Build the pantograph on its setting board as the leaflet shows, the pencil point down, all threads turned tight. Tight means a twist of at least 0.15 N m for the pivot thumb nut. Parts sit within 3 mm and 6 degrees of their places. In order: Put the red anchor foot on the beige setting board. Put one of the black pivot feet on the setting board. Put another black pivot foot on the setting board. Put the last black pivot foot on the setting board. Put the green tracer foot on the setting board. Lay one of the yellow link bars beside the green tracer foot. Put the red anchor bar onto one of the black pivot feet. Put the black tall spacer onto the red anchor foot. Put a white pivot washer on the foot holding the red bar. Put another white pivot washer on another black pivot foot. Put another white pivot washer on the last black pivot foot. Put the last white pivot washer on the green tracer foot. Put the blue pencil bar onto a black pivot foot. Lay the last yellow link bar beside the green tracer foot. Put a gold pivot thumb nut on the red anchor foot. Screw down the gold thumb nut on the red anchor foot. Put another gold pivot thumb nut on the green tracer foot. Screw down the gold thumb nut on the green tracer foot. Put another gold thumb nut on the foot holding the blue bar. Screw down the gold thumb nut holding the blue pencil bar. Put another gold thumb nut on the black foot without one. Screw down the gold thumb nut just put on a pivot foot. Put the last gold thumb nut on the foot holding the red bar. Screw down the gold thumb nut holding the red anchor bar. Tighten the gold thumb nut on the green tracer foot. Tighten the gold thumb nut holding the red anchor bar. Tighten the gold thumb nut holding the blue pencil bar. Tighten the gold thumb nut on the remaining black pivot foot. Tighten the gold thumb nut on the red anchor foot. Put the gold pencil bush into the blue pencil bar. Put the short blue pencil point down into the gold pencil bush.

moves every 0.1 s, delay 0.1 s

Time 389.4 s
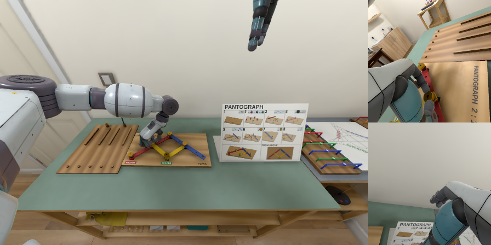C539 R552509359500600500545500589119t521486652i530630654m506630655e626498272 L455631364501600502576498565009t524463633i527423634m509445579e383544336

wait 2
Lt500497499i500503499
Lt499500500i500501500
L500502500500498500500t500501500i500499500
L500502500500496500500t500501500
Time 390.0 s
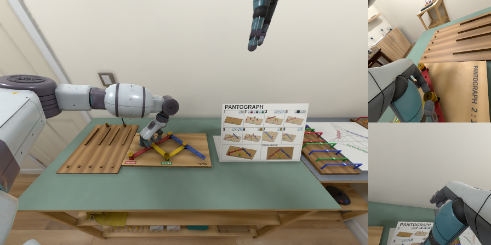C539 R552509359500600500545500589119t521486652i530630654m506630655e626498272 L455631364501600502576498565010t524464633i526422635m509445579e383544336

L500501501501489500500t500501500i500499500
L500499501501480501500t500502500i500499500
L500497502500467501500t500504500i500497499e495502497
L501497502499458500500t500503500i500497500
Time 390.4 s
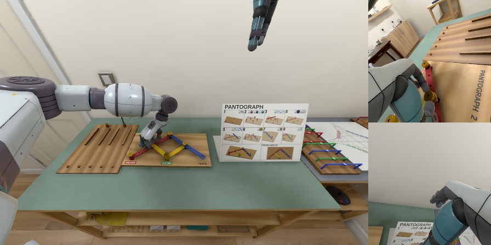C539 R552509359500600500545500589119t521486652i530630654m506630655e626498272 L455631364499600502556499583013t524466633i526420635m509445579e382545335

L501497503499451499500t500501500e483503489
L500498503499448499500m500501505
L499498503499447499500i499499500m500500507e470501479
L498499503499447499500m500499509
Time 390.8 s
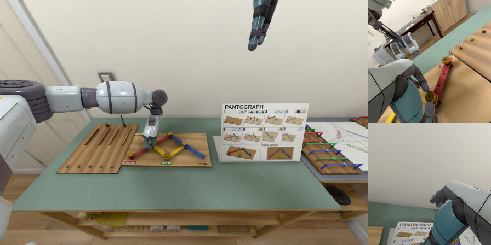C539 R552509359500600500545500589119t521486652i530630654m506630655e626498272 L455630365499600500491500600015t524467633i526418635m509446583e374546330

L498499503500447499500m500500508
L498499502500447499500i500499501m500500506e461499466
L498500501500447499500m500500504
L497500501500447499500m500500502
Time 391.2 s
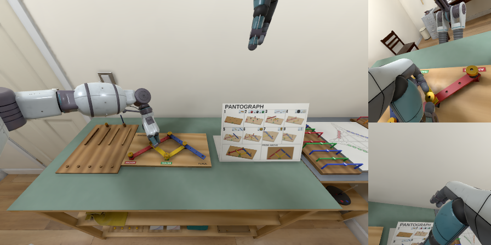C539 R552509359500600500545500589119t521486652i530630654m506630655e626498272 L455630366499600499427500569016t524467633i526417635m509446592e360546318

L497501500500448499500t500500501e462497458
L497501501501450499500
L498501500501455499500
L498502499501459499500
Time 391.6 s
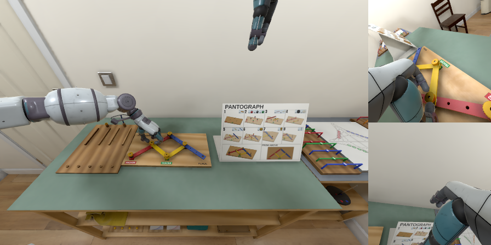C539 R552509359500600500545500589119t521486652i530630654m506630655e626498272 L454630366499600498400499508016t524467633i526417636m509446593e348545304

L498502499502465499500
L498502499502470499500
L499501499501482499500
hold
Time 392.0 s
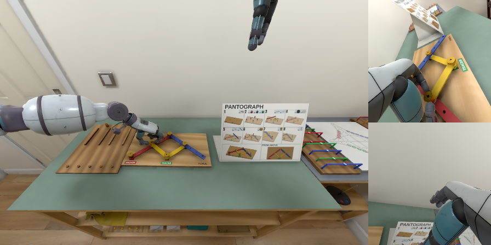C539 R552509359500600500545500589119t521486652i530630654m506630655e626498272 L453631366501600499405500468016t524467634i526417636m509446593e342544295

hold
L500500501501500500500
L500500500
hold
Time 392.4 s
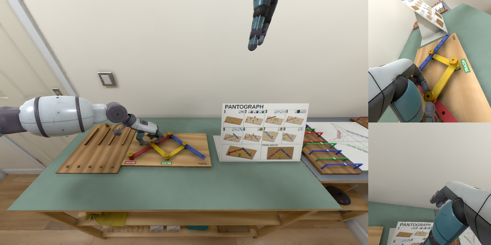C539 R552509359500600500545500589119t521486652i530630654m506630655e626498272 L453630366501600500406501467016t524467634i526417636m509446593e342544295

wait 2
Lt500498500i500502500
L500501500500501500500t500495500i501505500
Li501505500
L501500500500502500500i501505500
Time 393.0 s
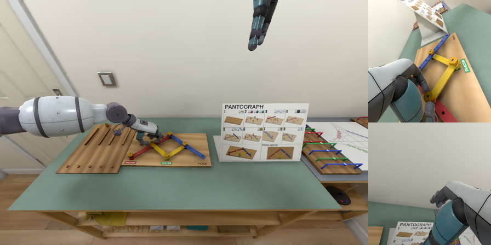C539 R552509359500600500545500589119t521486652i530630654m506630655e626498272 L453631366501600500405501468012t524464634i526420636m509446593e342544295

L501500500500502500500t500503499i500501499
L501500500500505500500t500500498i500503498m500500499
L501501500500514500500t500497497i500505497m500500496
L501501500500526501500t501495499e511497518
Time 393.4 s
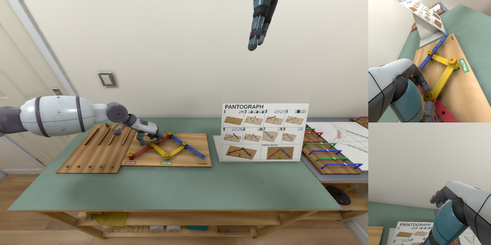C539 R552509359500600500545500589119t521486652i530630654m506630655e626498272 L453631366501600500404501473011t524465632i526422635m509446592e343544296

L501502501500536501500t500497500m500500496
L502502501500543501500t500498500m500500496
L503503500500550501500t500497499i501504498m500500496
L503502500500554501500t500496499i501505499m500500496
